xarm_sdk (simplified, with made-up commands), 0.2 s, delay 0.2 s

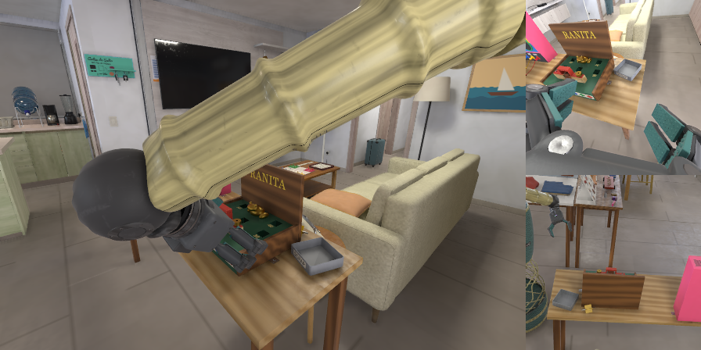R 527 -30 204, 65 -45 -61, -74 -57 -36, 112. Base. Camera 143 -16 432, 94 -16 -30, -17 -99 0
arm.set_servo_cartesian([527.3, -29.8, 204.4, -149.0, -44.9, -75.2])
arm.set_gripper_position(850)
base.move(0.0, 0.0, 0.0)

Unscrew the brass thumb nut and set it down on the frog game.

arm.set_servo_cartesian([537.9, -31.0, 204.7, -150.9, -43.1, -73.9])
arm.set_gripper_position(812)
base.move(-0.2, 0.0, 0.0)
